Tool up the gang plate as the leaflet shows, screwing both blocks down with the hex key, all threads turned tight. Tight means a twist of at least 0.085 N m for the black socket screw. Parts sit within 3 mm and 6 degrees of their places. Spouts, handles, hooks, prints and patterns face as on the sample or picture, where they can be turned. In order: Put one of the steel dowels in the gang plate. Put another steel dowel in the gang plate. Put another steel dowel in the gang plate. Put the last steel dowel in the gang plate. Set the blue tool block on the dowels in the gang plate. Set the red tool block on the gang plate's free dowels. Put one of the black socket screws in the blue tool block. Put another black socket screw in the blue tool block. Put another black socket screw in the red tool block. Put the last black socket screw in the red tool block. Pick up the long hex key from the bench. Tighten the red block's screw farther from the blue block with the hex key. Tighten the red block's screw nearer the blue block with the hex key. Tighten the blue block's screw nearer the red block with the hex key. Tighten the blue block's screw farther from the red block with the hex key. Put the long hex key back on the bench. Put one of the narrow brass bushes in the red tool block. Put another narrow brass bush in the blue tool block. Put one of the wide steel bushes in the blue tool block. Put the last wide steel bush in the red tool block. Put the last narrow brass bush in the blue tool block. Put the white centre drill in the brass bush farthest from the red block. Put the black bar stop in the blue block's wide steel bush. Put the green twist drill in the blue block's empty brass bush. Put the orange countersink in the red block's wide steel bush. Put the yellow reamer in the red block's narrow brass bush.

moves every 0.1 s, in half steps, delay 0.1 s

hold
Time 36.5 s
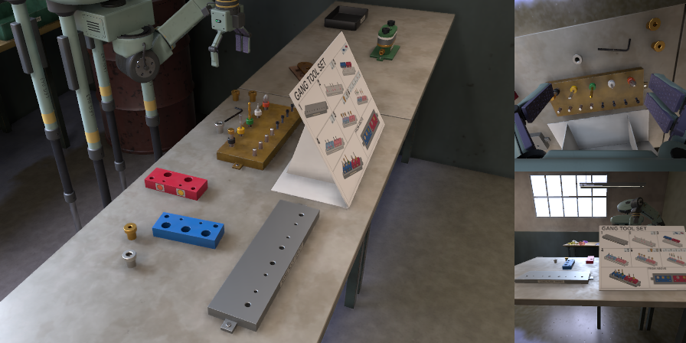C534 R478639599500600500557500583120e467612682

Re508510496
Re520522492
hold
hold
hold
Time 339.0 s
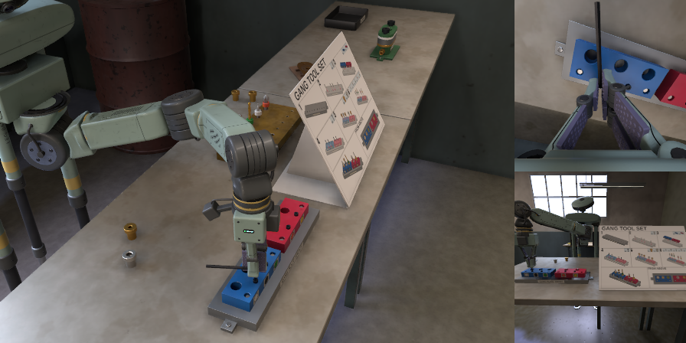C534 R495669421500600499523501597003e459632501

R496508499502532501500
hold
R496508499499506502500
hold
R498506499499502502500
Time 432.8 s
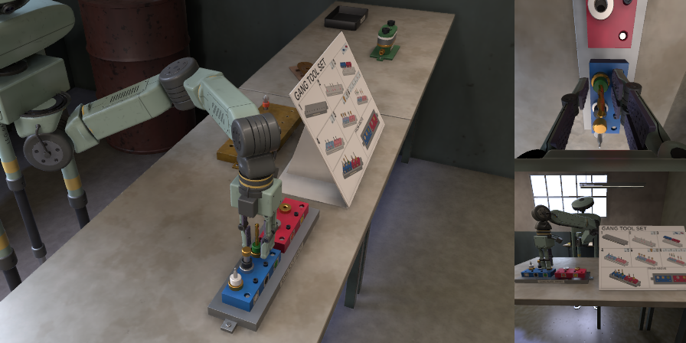C534 R497671441500600500591500459032e456622521

R498458499
R500458500
R500458500
R500460500
R498458506
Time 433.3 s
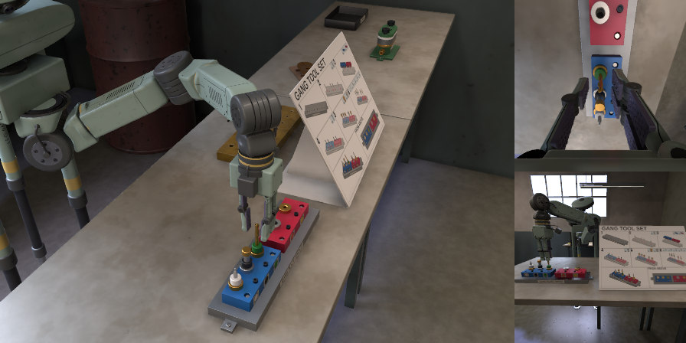C534 R497660441500600500591500459032e454618519

R491460531
R486466561
R480478589
R474492604
R473500614e472498609
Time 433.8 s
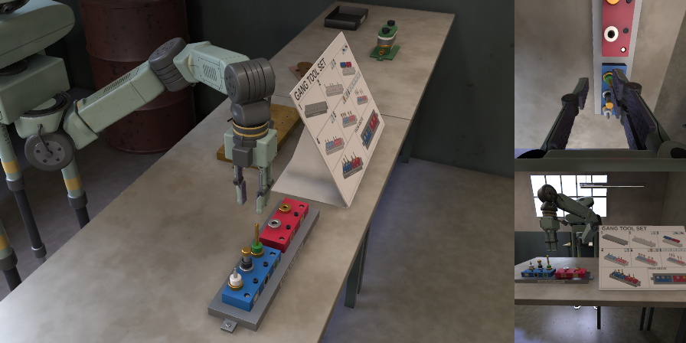C534 R494650452500600500591500459032e450612528

R475504614e467504605
R480506612e464508597
R484508613
R489508615
R494506613
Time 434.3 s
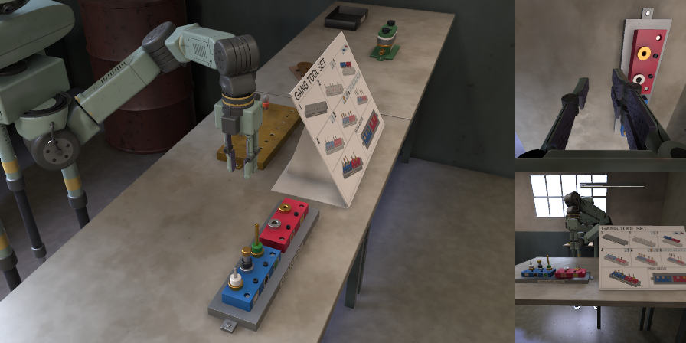C534 R488651485501600499591499459032e439614561

R502508616
R506508615
R511508615
R513506614e462524552
R516506613e466526547
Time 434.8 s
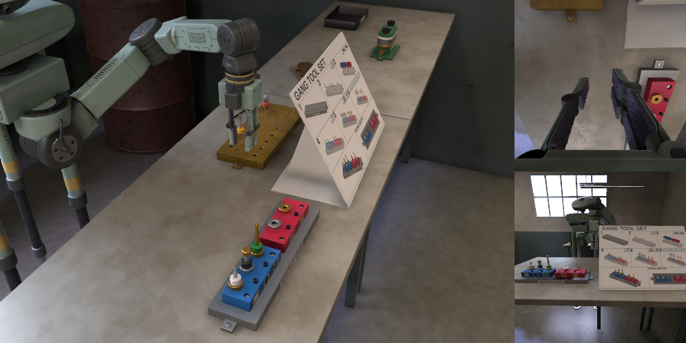C534 R489653512500600499591500459032e429617575

R518508613
R518508611
R516508613
R517508611
R518508613
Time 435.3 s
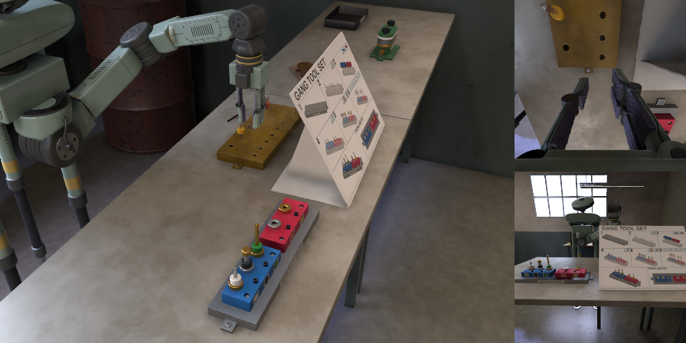C534 R493655545500600499591500459032e418624587

R518508613
R518506611
R518506611
R517506611
R517508611
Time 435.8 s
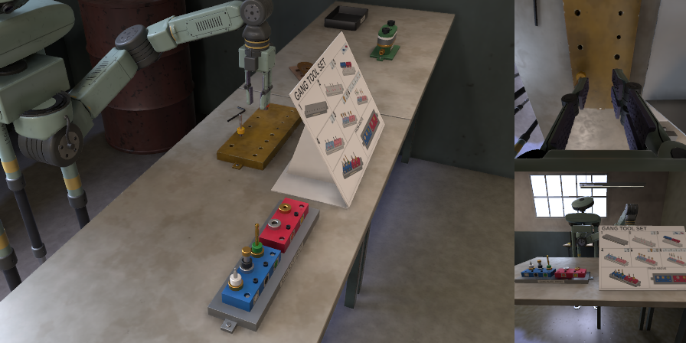C534 R498657572499600499591500459032e415626590

R518510613
R519514609
R520520608
R515528585
R511534562
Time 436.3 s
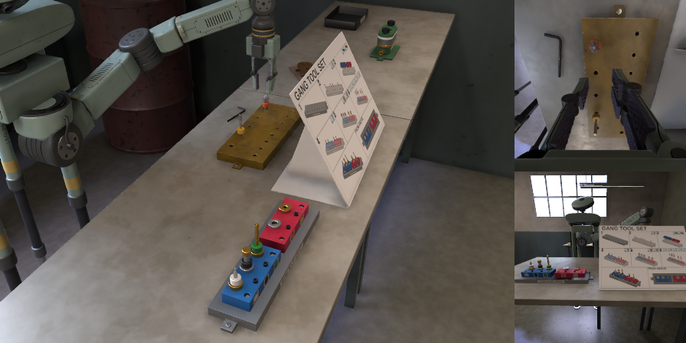C534 R502660601499600499591500459032e418629589

R508522531
R505508510503500499500
hold
hold
R501518498
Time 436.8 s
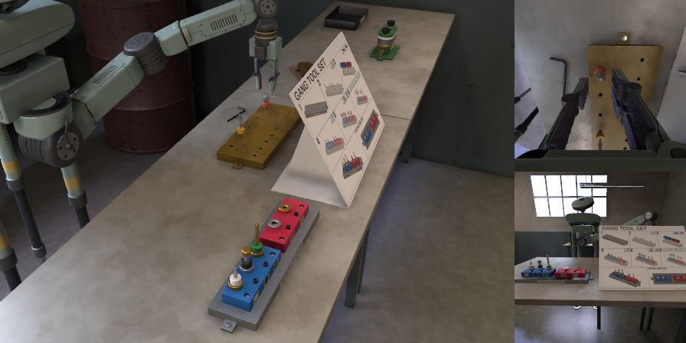C534 R504664610500600500591500459032e421631589

R503536499
R503550499
R501550498
R500544500
R500528500
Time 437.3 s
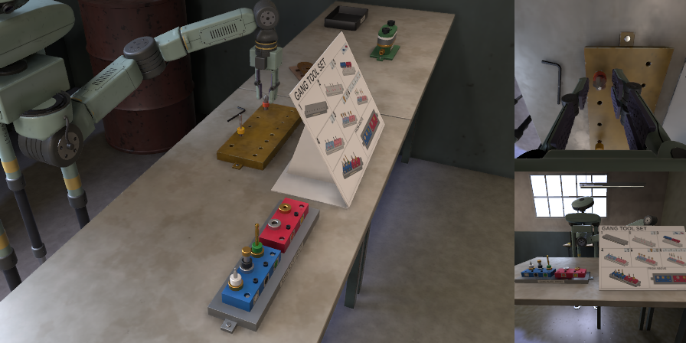C534 R504674609500600500591500459032e419635591

R501516498
hold
hold
R500498500500500500468
hold
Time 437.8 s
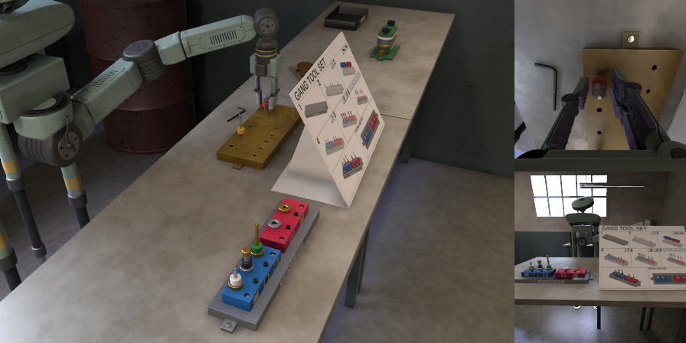C534 R504678609500600500591500459032e418637592

hold
hold
hold
hold
hold
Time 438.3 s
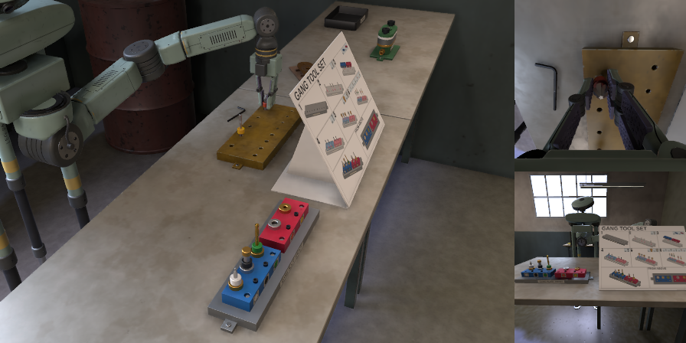C534 R504678609500600500591500459019e418637592

hold
hold
hold
R500484500
R500466500
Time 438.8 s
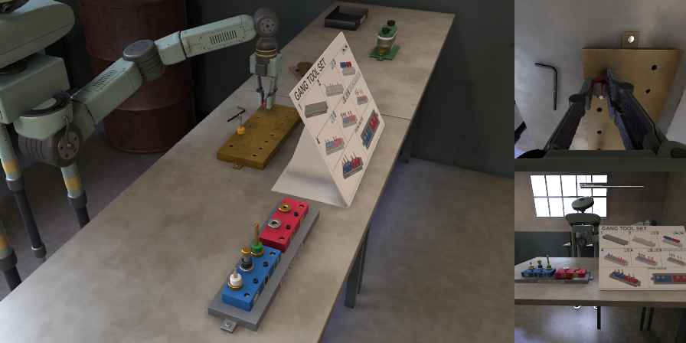C534 R504677610500600500591500459018e418637592

R498450493
R495446483
R493442455
R488446423e487480500
R484458400
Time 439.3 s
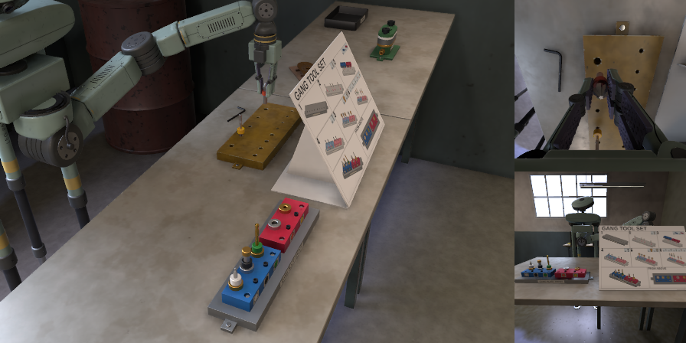C534 R503663600500600501591500459018e417630590

R482472393e480478501
R483484391e482468497
R482490389e489472496
R482492389
R483492389
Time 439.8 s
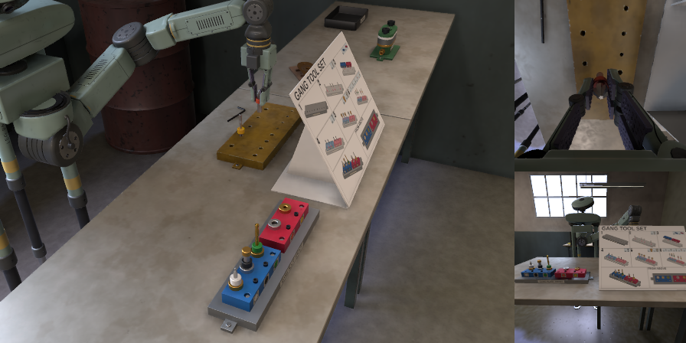C534 R498658572500600501591500459018e414624590

R482492387
R483492389
R482492387
R484492387e529496479
R483492391e534500476
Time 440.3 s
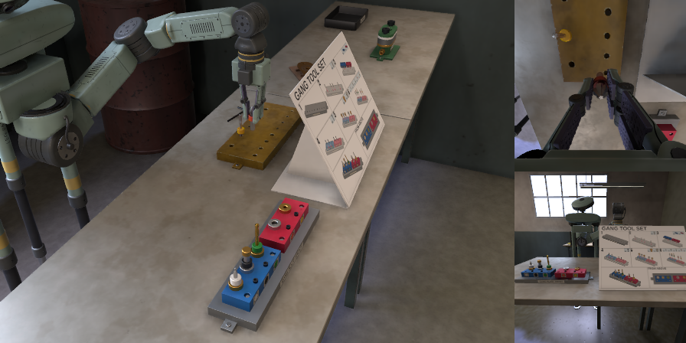C534 R494656545500600501591500459018e416620587

R483492389e537494469
R483492389
R483492389
R482492389
R483492389
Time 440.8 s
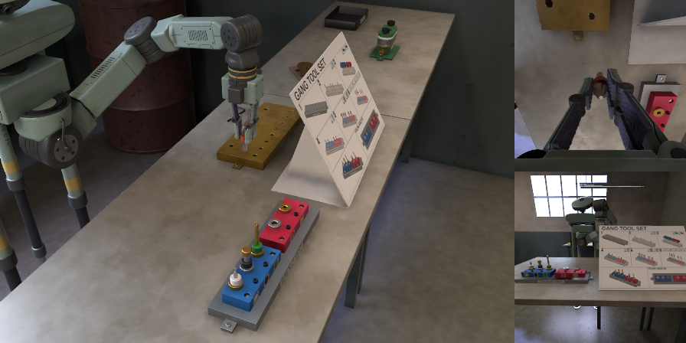C534 R489654516500600501591500459018e426617578

R488492389
R495494387e553496437
R505498389e558504430
R518502394e555502422
R537506401
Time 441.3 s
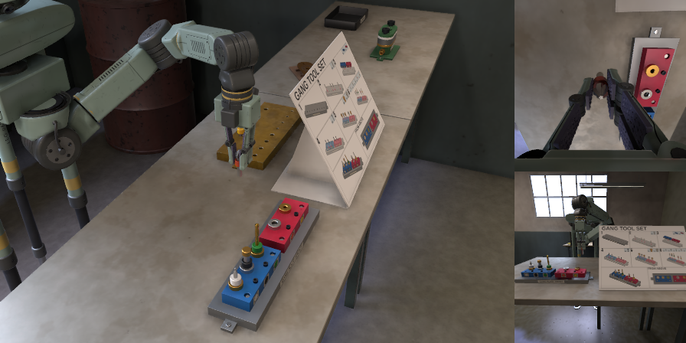C534 R488653486499600500591501459018e438614561

R556510408
R571520418
R575530430
R558542453
R536546473
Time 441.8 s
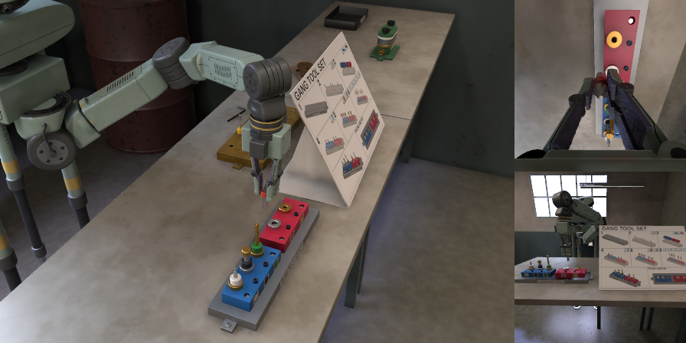C534 R503658464499600500591501459018e451616537

R516530491
R507512498
hold
hold
R499502502
R499506502
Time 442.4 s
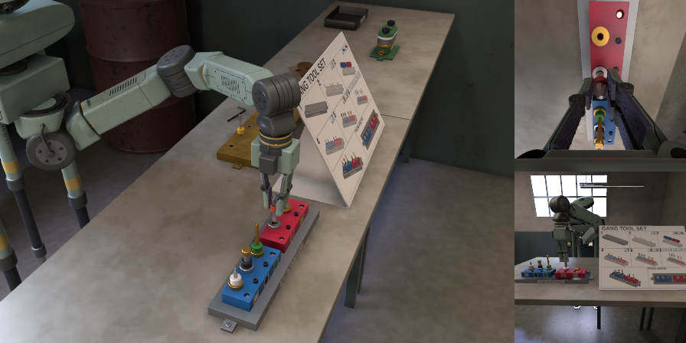C534 R506663462500600500591500459018e454620533

R499508502
R500508500
R500508500
R500510500
hold
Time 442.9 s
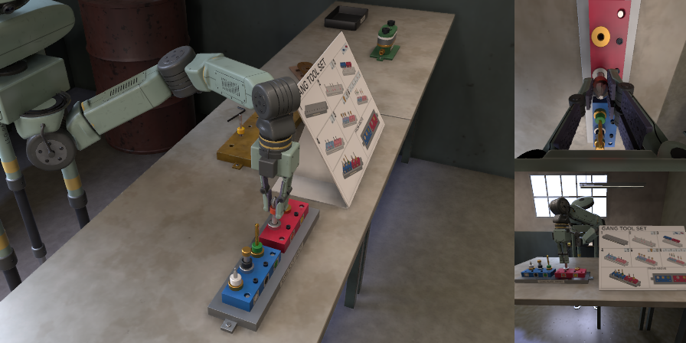C534 R506665462500600500591500459018e454621534

hold
hold
R499510502
R499518502
R500524500
R500526500
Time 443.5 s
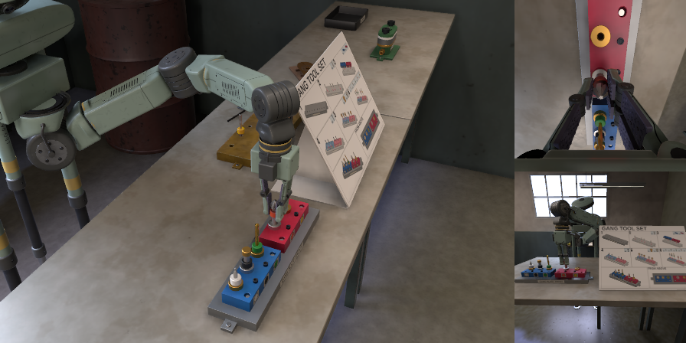C534 R506667462500600500591500459018e454622535

R500526500
R499522502
R499520502
R499518502
R500520500
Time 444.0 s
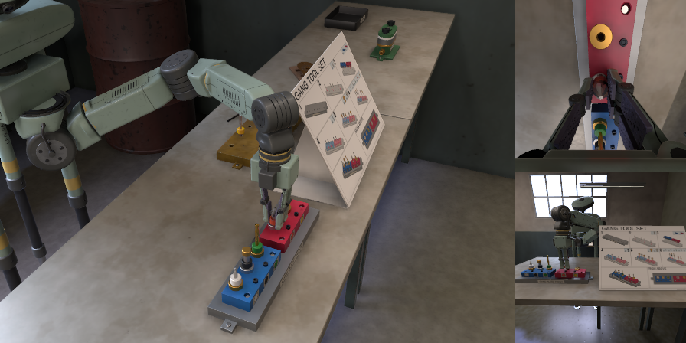C534 R506672462501600500591499459018e455624536

hold
hold
R502508501
R502500501501500503513
R500498500
hold
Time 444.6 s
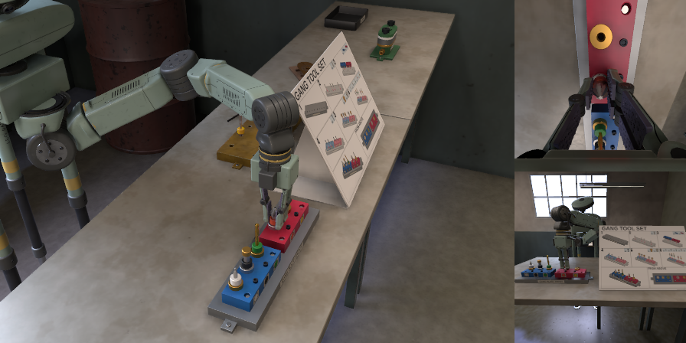C534 R506672462500600500591500459023e455624535

hold
hold
hold
R500482500
R500466500
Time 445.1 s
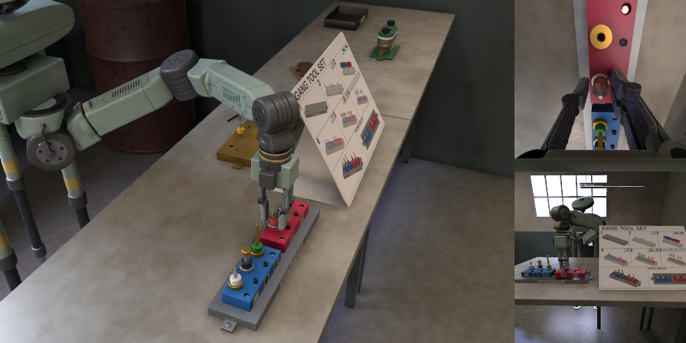C534 R506671462500600500591500459031e454623535

R500458500
R499460502
R493456506
R483454517500502500503
R459464540
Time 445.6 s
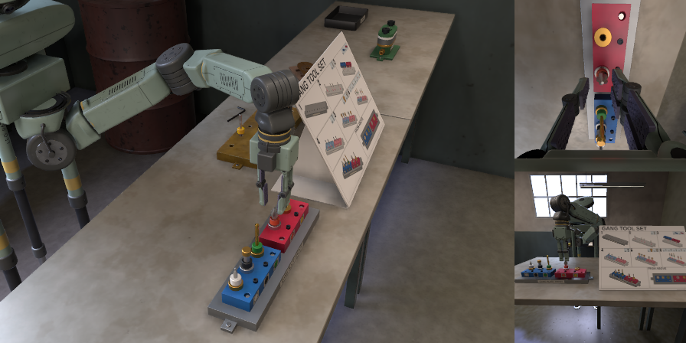C534 R505660463500600500591500459031e453619534

R437476566500500500500e465482583
R429486582e457490599
R435494589
R447500598
R461500605
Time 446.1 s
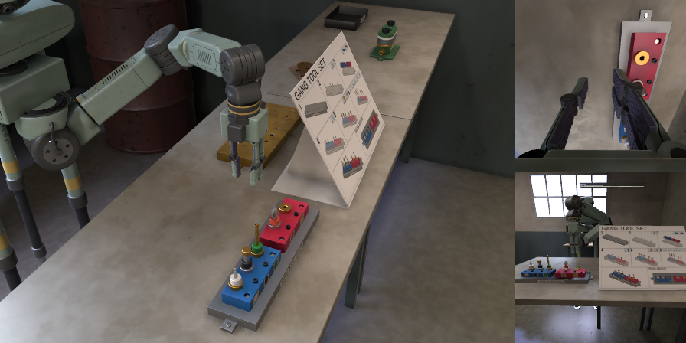C534 R490656482501600500591499458034e443615554

R475500608
R484500611
R492500612
R497500612e452522559
R499498611e455524554
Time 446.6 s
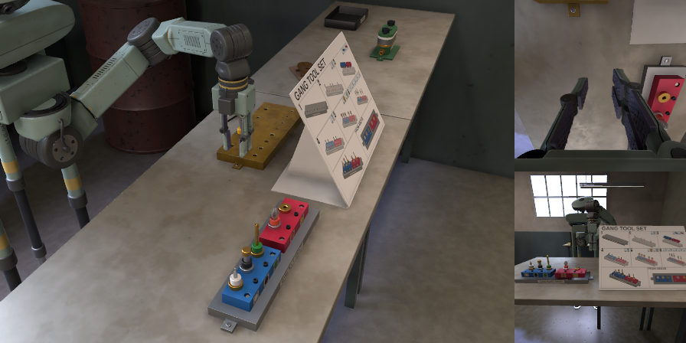C534 R485655510501600500591499458034e428617575

R501498613
R503498612
R503500612
R501502611
R501502613
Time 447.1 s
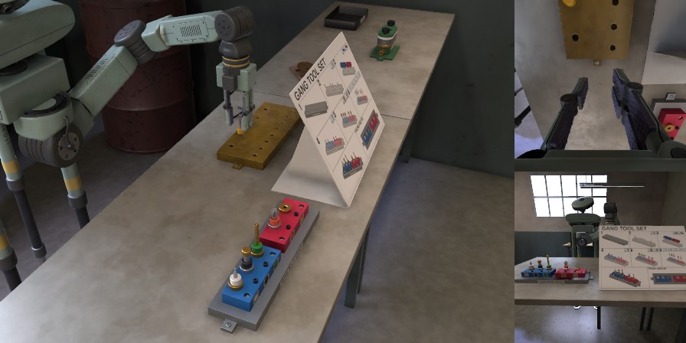C534 R485655540500600499591500458034e416622588

R502506610
R503512608e457496518
R500522585e463492514
R501526560
R502520530
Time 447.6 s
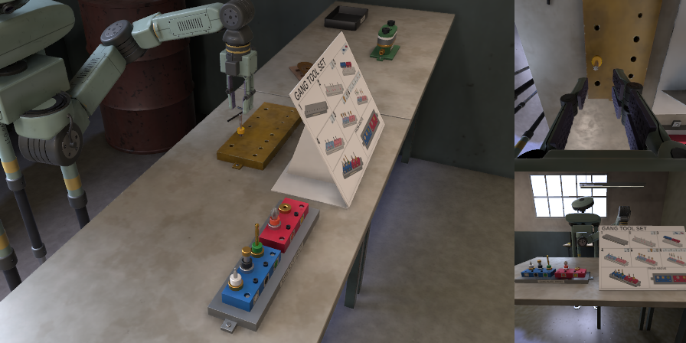C534 R486659567500600500591500458034e404625595

hold
hold
hold
R498522499
R498546499
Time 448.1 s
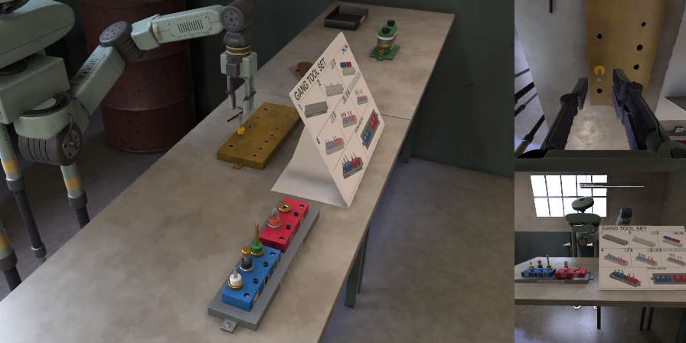C534 R486661568500600500591500458034e403626596

R498566499
R498570499
R500560500
R500540500
R500520500
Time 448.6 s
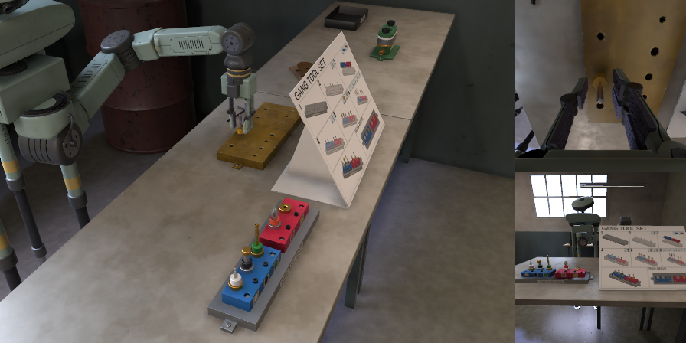C534 R485677568500600500591500458034e402633599

hold
hold
R500500500500500500465
hold
hold
hold
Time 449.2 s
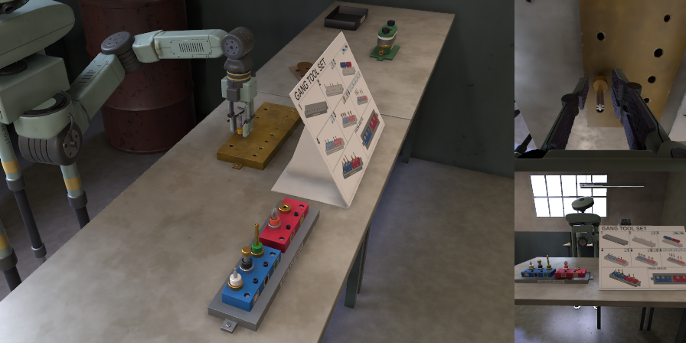C534 R485678569500600500591500458029e402634599

hold
hold
hold
hold
hold
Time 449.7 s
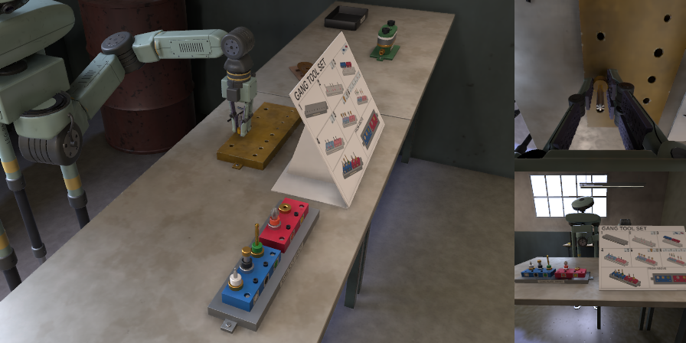C534 R485678569500600500591500458019e402634599

hold
R500482500
R501466498
R499456491
R500458477
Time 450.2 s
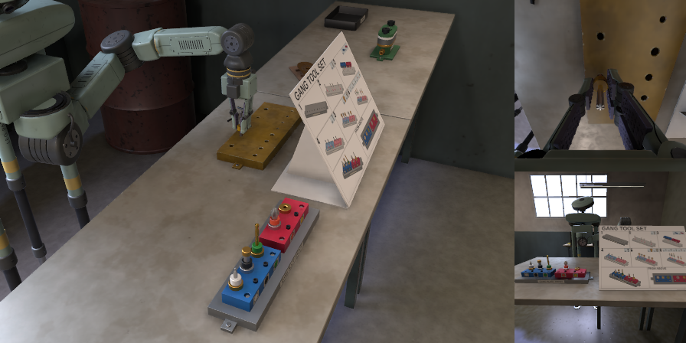C534 R485674568500600500591500459018e402632598

R502460443
R504468414
R504476397
R504482393
R504486393
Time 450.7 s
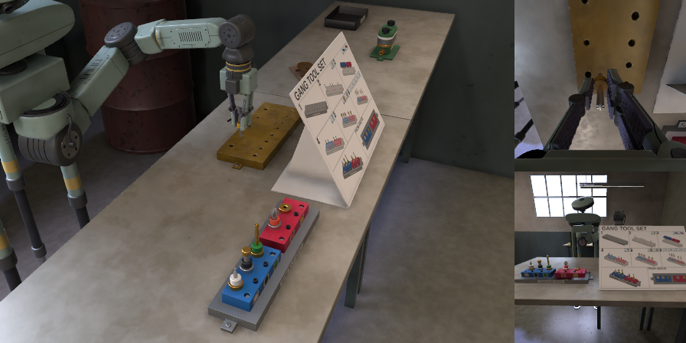C534 R486665552500600500591500458018e408625593

R504490393e552486464
R506490391
R504490391
R504490391
R506490393
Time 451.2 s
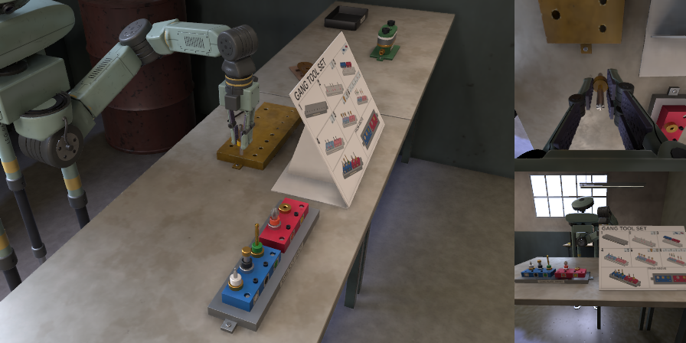C534 R487662523500600501591500458018e422620583

R507490394
R510490393e562502438
R513488392e570518432
R522490395e564512426
R543490412
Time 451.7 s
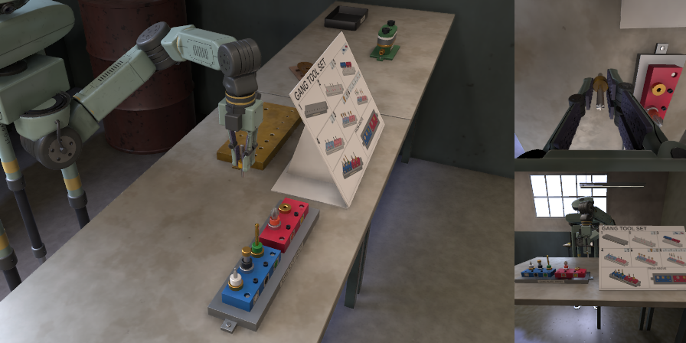C534 R489659494500600500591501458018e438618566

R566492424
R588498447
R595506467
R573524482
R543538493
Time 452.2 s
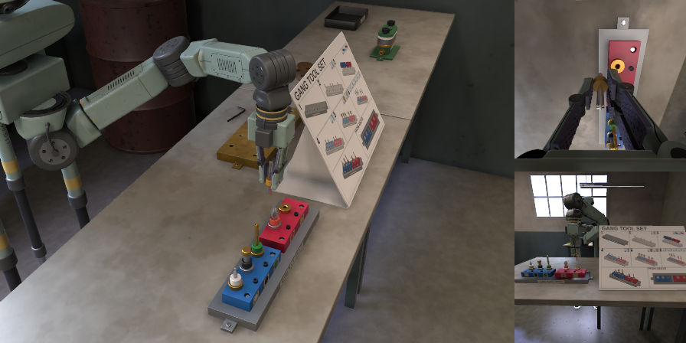C534 R506658476499600500591501458018e450619543

R519528501
R507512503
hold
hold
R500502500
R500504500
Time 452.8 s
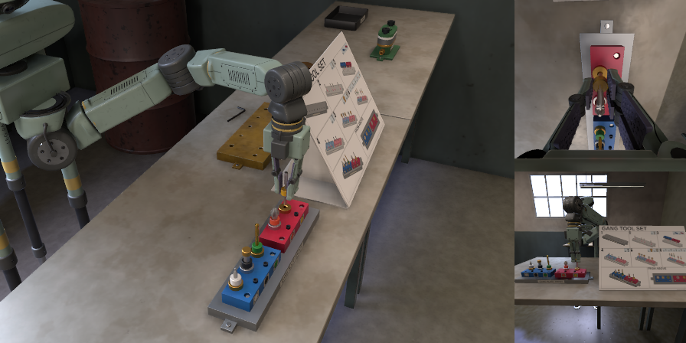C534 R512663475500600500591500458018e453622540

R500508500
R500510500
R500510500
R500508500
hold
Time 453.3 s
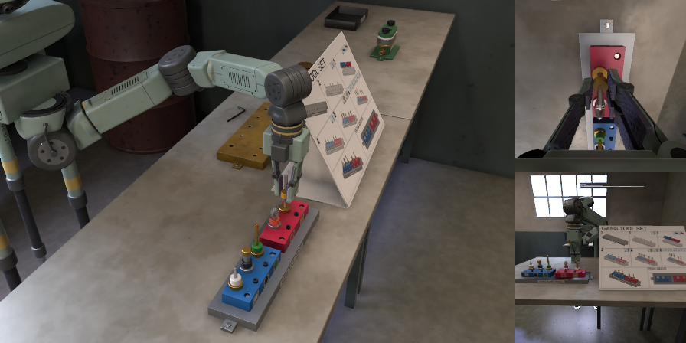C534 R512665475500600500591500458018e453623541

hold
hold
R500512500
R500522500
R500528500
R500530500
